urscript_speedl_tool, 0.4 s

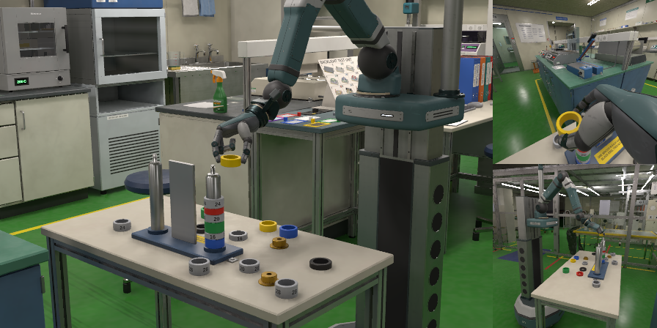R -44 338 1584, -4 72 -69, -100 -4 2, 28, tips 15 15 124, 15 74 125, 7 44 64. Base. Camera 593, 0 22 98, 100 1 0

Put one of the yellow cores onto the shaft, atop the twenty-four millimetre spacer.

speedl(in_tool([-0.022, 0.097, -0.033, -0.09, 0.05, 0.23]), a=5)
rq_move(219)
set_thumb([0.000, 0.000, 0.000])
set_index([0.000, 0.000, 0.000])
set_middle([0.000, 0.003, -0.001])
set_base([0.000, 0.000, 0.000])
